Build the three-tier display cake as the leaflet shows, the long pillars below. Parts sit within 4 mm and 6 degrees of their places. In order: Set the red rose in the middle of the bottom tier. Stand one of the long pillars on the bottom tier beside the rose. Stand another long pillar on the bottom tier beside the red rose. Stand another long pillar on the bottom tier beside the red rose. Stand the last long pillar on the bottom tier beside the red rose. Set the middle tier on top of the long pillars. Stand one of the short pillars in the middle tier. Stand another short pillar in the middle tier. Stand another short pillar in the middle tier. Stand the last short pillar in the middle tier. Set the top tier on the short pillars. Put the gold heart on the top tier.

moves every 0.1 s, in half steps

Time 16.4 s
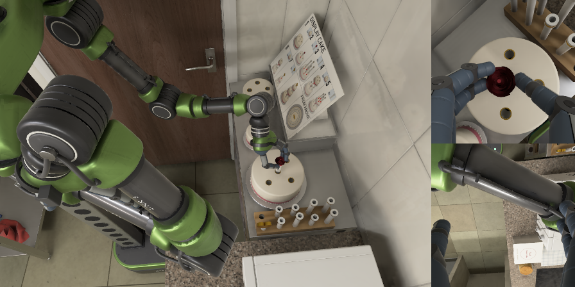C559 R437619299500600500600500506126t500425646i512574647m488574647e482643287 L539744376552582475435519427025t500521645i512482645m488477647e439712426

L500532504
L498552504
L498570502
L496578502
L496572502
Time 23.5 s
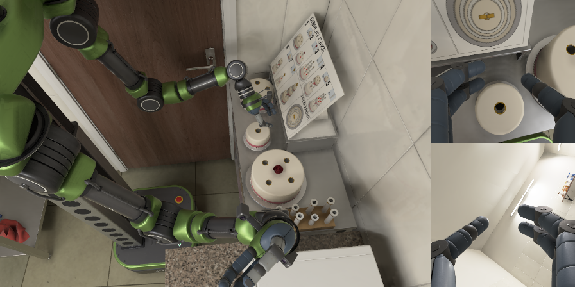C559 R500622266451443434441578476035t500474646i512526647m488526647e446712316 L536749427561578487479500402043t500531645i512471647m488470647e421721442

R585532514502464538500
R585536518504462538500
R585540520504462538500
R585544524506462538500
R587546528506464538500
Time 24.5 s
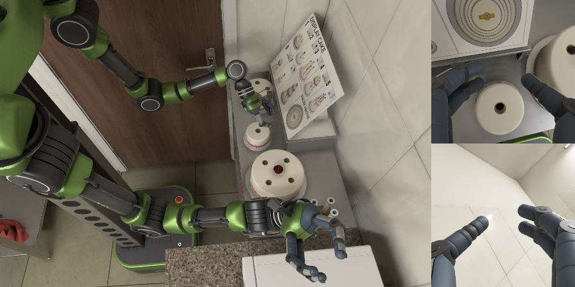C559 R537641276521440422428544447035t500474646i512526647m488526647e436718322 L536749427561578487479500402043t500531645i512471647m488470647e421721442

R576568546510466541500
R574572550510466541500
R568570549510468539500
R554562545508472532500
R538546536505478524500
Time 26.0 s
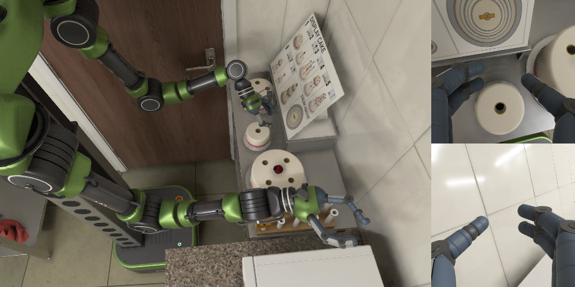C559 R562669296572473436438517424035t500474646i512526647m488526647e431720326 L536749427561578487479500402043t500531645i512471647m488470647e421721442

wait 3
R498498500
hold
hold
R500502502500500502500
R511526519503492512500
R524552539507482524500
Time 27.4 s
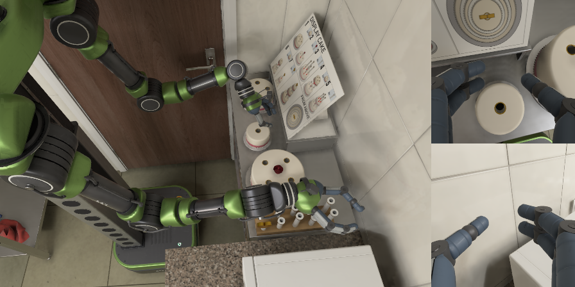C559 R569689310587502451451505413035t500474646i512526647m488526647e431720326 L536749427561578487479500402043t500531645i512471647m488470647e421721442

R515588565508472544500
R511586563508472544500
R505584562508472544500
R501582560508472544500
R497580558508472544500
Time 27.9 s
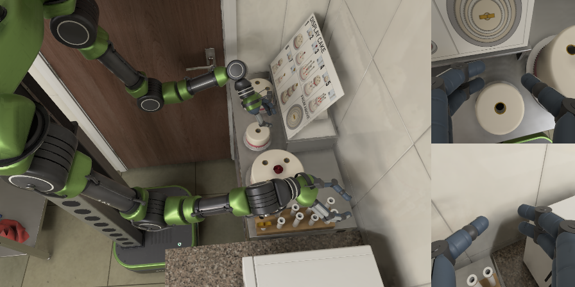C559 R572707323590531469468497405035t500474646i512526647m488526647e434719327 L536749427561578487479500402043t500531645i512471647m488470647e421721442

R491576556508472544500
R489572554506470544500
R483568551506470544500
R482564549506470544500
R478558545506470544500
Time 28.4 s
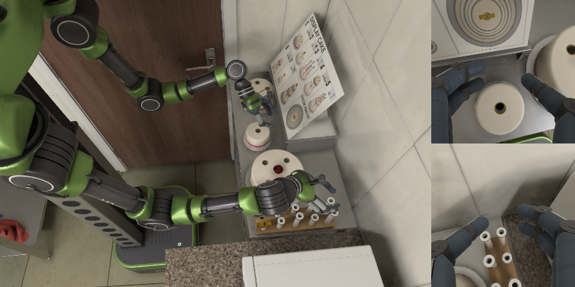C559 R569723333580558488489494401035t500474646i512526647m488526647e439717327 L536749427561578487479500402043t500531645i512471647m488470647e421721442

R476552541506468544500
R474546537508468542500
R472548533508468542500
R475568527506472536500
R477588521504476530500
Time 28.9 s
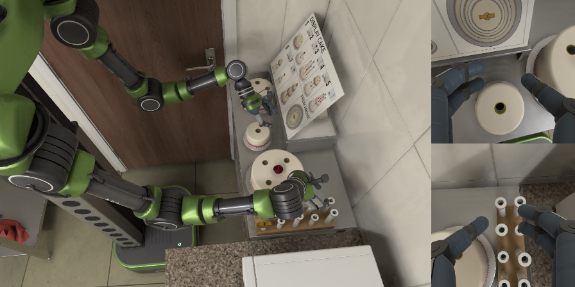C559 R564735341562578505511498401035t500474646i512526647m488526647e447712325 L536749427561578487479500402043t500531645i512471647m488470647e421721442

R483596513
R490584507
R494558504
hold
hold
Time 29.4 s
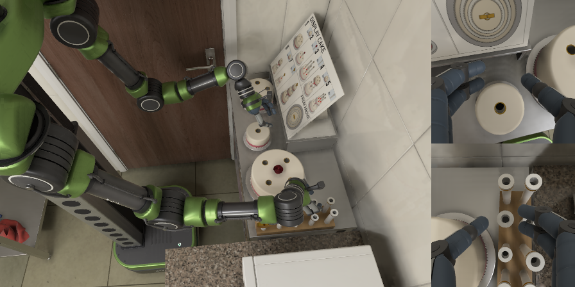C559 R563748342557582509516500401035t500474646i512526647m488526647e448712325 L536749427561578487479500402043t500531645i512471647m488470647e421721442

hold
hold
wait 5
R500514500
R504532500
R504546500
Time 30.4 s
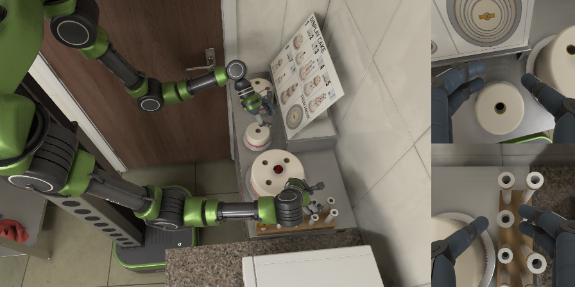C559 R563750342557582509516500401035t500474646i512526647m488526647e448712325 L536749427561578487479500402043t500531645i512471647m488470647e421721442

R502546500
R498534500
hold
hold
Rt500505500i500496500m500496500
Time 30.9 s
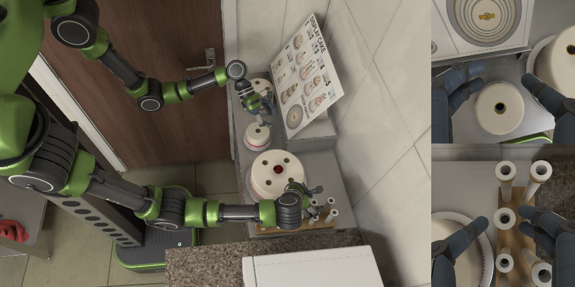C559 R563757342557582509516500401035t500474646i512526647m488526647e448712325 L536749427561578487479500402043t500531645i512471647m488470647e421721442

R498500500t500512500i500488500m500488500
Rt500513500i500488500m500488500
Rt500505500i500492500m500492500
Rt500505497i500496498m500497498 L498498498
Rt500513493i500489495m500493496
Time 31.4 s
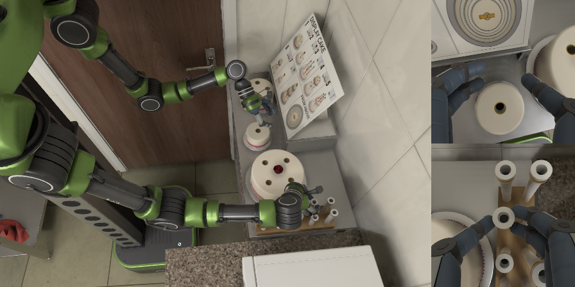C559 R563757342557582509516500401017t500482646i512518647m488515647e448712325 L536749427561578487479500402043t500531645i512471647m488470647e421721442

Rt500521489i500484492m500488494
Rt500517492i500485494m500490496 L498498500
R498492500t500511496i500488496m500494498
R498470500i500487495
R496442500
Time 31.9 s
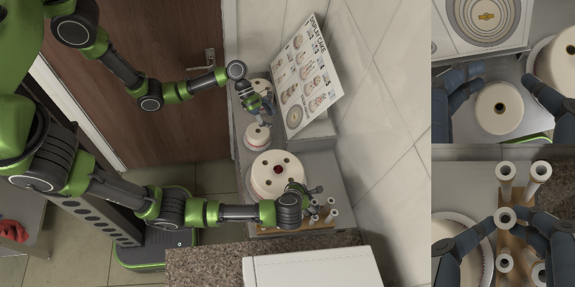C559 R563756342557582509516500401014t500485644i512518646m488514645e448712325 L536749426561578487479500402043t500531645i512471647m488470647e421721442

R494408502
R490386509500498500500
R468386534500496500500
R445400563500494500500
R422420586500492502500t500513495i500486495m500493498
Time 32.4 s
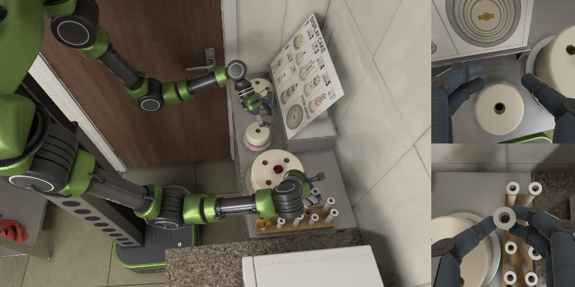C559 R560737346557582510518500402014t500485644i512518646m488514645e447713327 L536749426561578487479500402043t500531645i512471647m488470647e421721442

R411432600500490500500t500515494i500484494m500492497
R407442605500488500500t500517492i500482493m500490496
R406452609502488500500
R406464613502486500500i500481493m500489496
R408476616502486500500t500517493
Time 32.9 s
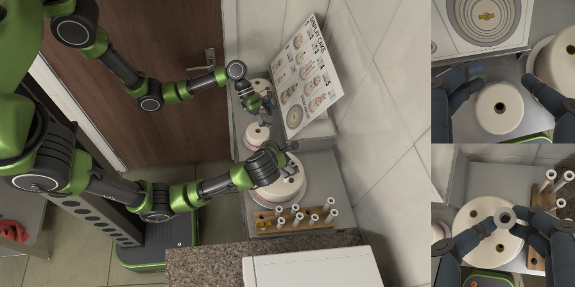C559 R542725367556582514525500403013t500486644i512518646m488513645e437717333 L536749426561578487479500402043t500531645i512471647m488470647e421721442

R412494616500486500500
R418512608500486502500t500514494i500483493m500491496
R440534581t500511496i500485495m500494498
R462550548
R481542521
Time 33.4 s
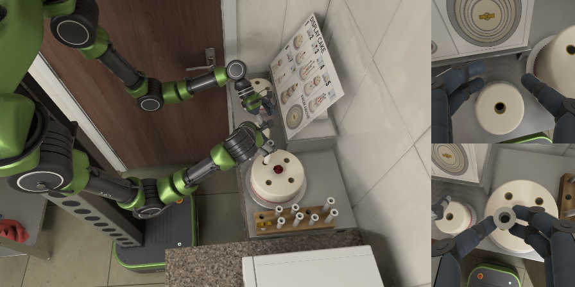C559 R528729386554582518532500405014t500485644i512518646m488513645e428721337 L536749427561578487479500402043t500531645i512471647m488470647e421721442

R492526508
hold
hold
hold
hold
R496502500504500496500
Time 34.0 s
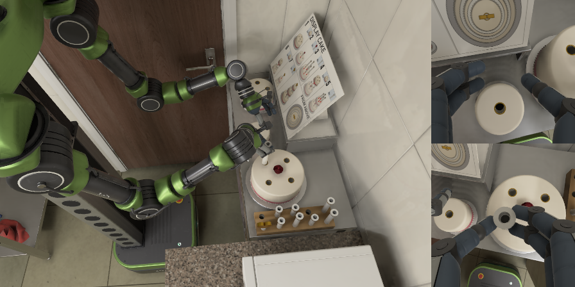C559 R527732387554582519533500405014t500485644i512518646m488513645e427721337 L536749427561578487479500402043t500531645i512471647m488470647e421721442

R496504500506500494500
R496508500508500492500
R496508500508500492500
R496518500
R496530500
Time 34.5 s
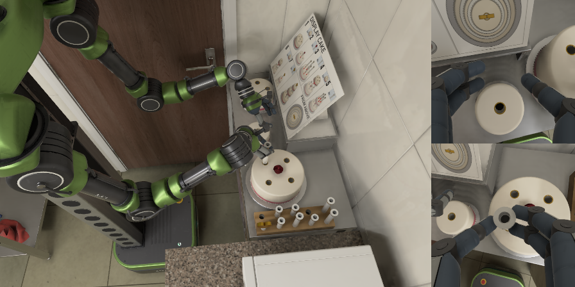C559 R526734387557579522533503406014t500485644i512518646m488513645e423722336 L536749426561578487479500402043t500531645i512471647m488470647e421721442

R498552500
R498570500
R498578500
R496572498
R498550498
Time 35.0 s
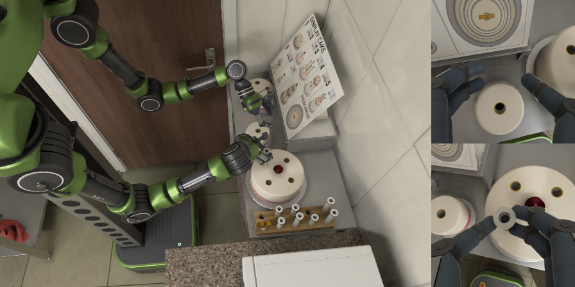C559 R527746387557579523533503406014t500485644i512518646m488513645e419724335 L536749427561578487479500402043t500531645i512471647m488470647e421721442

hold
R498510500
hold
hold
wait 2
Rt500506498i500492497m500497499
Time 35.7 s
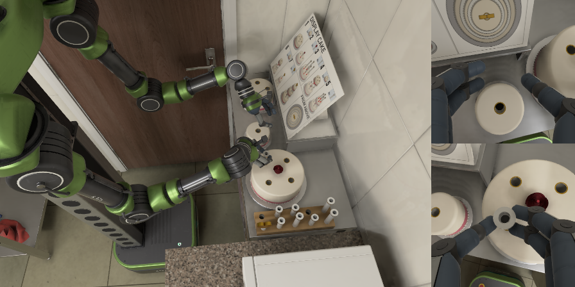C559 R527750387557579523533503406014t500485644i512518646m488513645e419724335 L536749426561578487479500402043t500531645i512471647m488470647e421721442

Rt500499500i500499500m500499500
Rt500499500i500501500m500502500
Rt500498500i500503500m500503500
Rt500497500i500504500m500505500
Rt500492500i500507500m500509500
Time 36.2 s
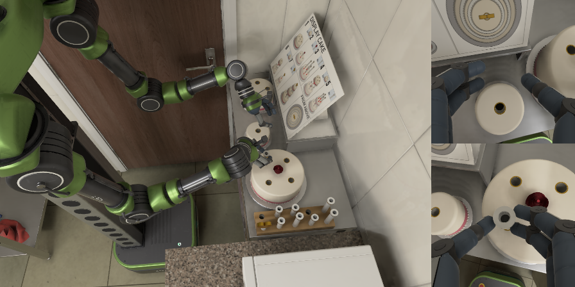C559 R526750387557579523533503406020t500482645i512521647m488516646e419724335 L536749427561578487479500402043t500531645i512471647m488470647e421721442

Ri500505500m500508501
Rt500494501i500502500m500506501
hold
Rm500502500
R498482500
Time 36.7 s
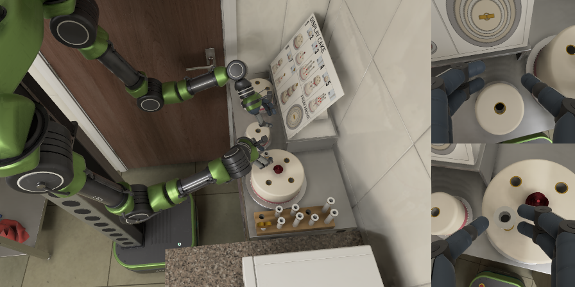C559 R526750387557579523533503406034t500474646i512525647m488525646e419724335 L536749427561578487479500402043t500531645i512471647m488470647e421721442

R498456500m500501500
R505442480500504500500
R519448445498510500500
R535468410498518502500
R546490382498524502500
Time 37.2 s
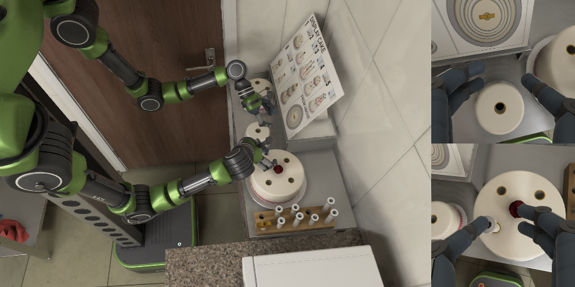C559 R530742379558579519527503404034t500474646i512525647m488525646e421723334 L536749427561578487479500402043t500531645i512471647m488470647e421721442

R551504370498528504500
R551512364498530504500
R551512362496530504500
R551512362496530504500
R551512364496530502500
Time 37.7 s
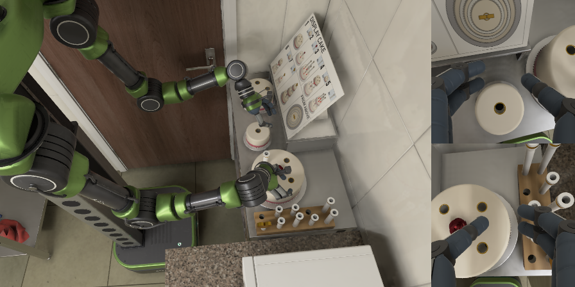C559 R541744352558581506508502400034t500474646i512525647m488525646e426722330 L536749426561578487479500402043t500531645i512471647m488470647e421721442

R551512366496530502500
R544516382496526502500
R533524408498520502500
R521522439498514502500
R510516468
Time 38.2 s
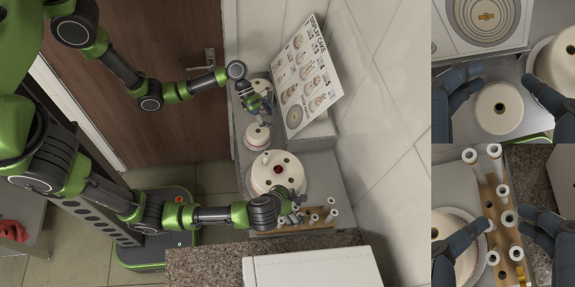C559 R549748332557582496493500400034t500474646i512525647m488525646e431720325 L536749426561578487479500402043t500531645i512471647m488470647e421721442

hold
hold
hold
hold
R500514500
R500532500
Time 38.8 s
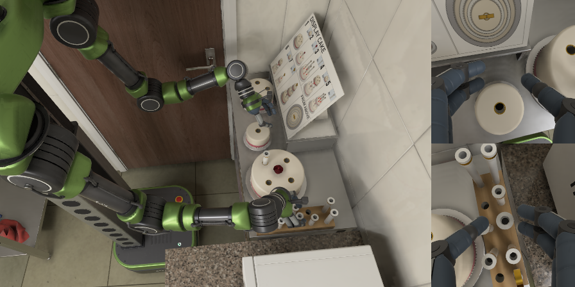C559 R550750331557582495492500400034t500474646i512525647m488525646e432720325 L536749426561578487479500402043t500531645i512471647m488470647e421721442

R500544500
R498546500
R498534500
hold
hold
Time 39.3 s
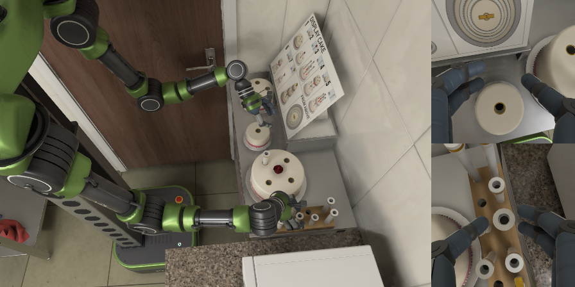C559 R550757331557582495492500400034t500474646i512525647m488525646e431720325 L536749426561578487479500402043t500531645i512471647m488470647e421721442

Rt500505500i500496500m500496500
Rt500512500i500488500m500489500
Rt500512500i500488500m500489500
Rt500505500i500492500
Rt500506497i500496498m500497499
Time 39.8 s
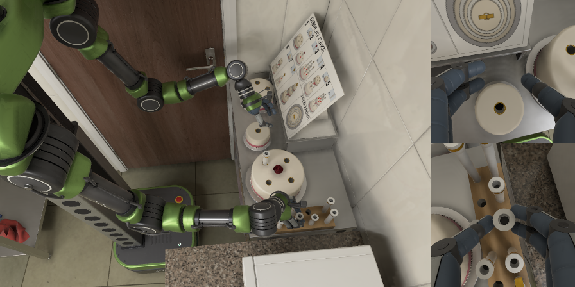C559 R550757331557582495492500400018t500482646i512517648m488516647e431720325 L536749426561578487479500402043t500531645i512471647m488470647e421721442

Rt500514493i500490495m500492496
Rt500521489i500485493m500487494
Rt500519491i500484493
R496494500t500512495i500487495m500491496
R496474500t500511496m500491497
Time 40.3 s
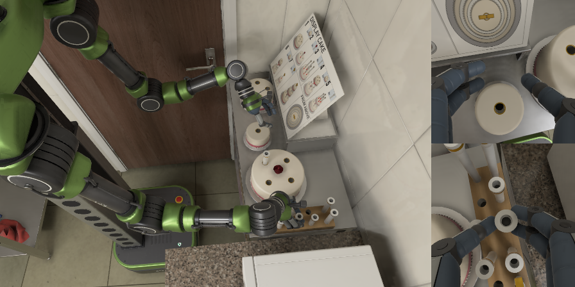C559 R550757331557582495492500400014t500486644i512517646m488515646e431720325 L536749426561578487479500402043t500531645i512471647m488470647e421721442

R498450500
R498418500
R498396502
R498380506500498500500
R499376518
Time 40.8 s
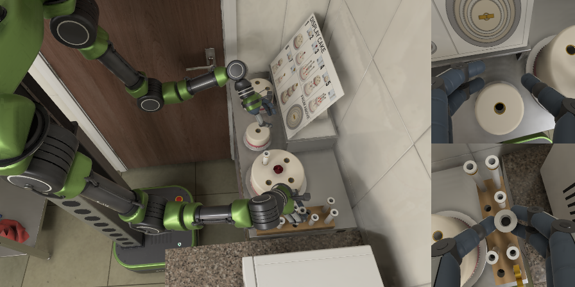C559 R550740331557582495492500400014t500485644i512517646m488515646e433719325 L536749426561578487479500402043t500531645i512471647m488470647e421721442

R497396550500494500500
R498424584500488500500
R496462612500484500500
R496490626500482500500
R495506632500482500500
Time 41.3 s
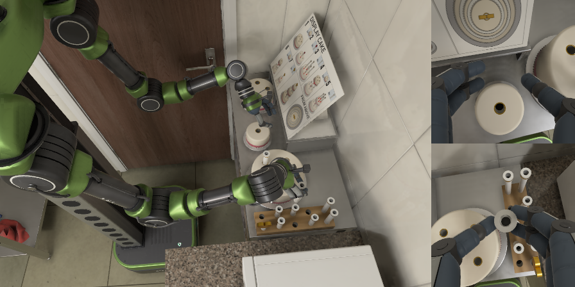C559 R550729349557582500501500400014t500485644i512517646m488515646e438717329 L536749426561578487479500402043t500531645i512471647m488470647e421721442

R493510634500482500500
R493508636500480500500
R493504634500480500500
R493500632502480500500
R494498626502482500500
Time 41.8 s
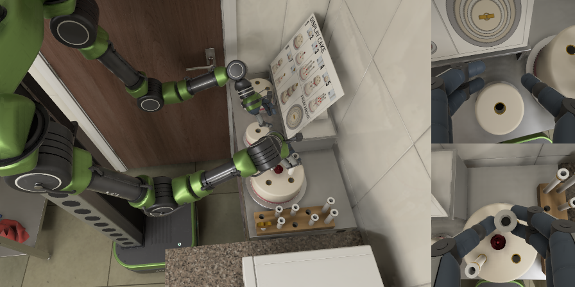C559 R549730376556582507514500401014t500485644i512517646m488515646e440716337 L536749426561578487479500402043t500531645i512471647m488470647e421721442

R495504602502484500500
R494514574
R496512542500494498500
hold
hold
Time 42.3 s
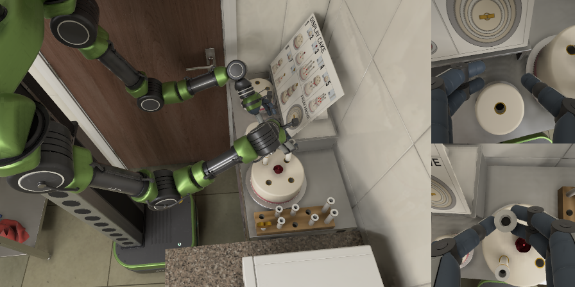C559 R548732389556582511519500402014t500485644i512517646m488515646e441715342 L536749427561578487479500402043t500531645i512471647m488470647e421721442

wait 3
R498500498
hold
R498500498
Rt500511497i500486495
hold
hold
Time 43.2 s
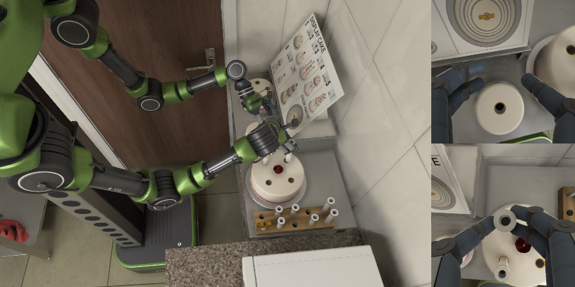C559 R548732388556582511519500402014t500485645i512517646m488515646e441715342 L536749427561578487479500402043t500531645i512471647m488470647e421721442

hold
R498502502504500502500
R500508502506500504500
R500520502506500504500
R500532502
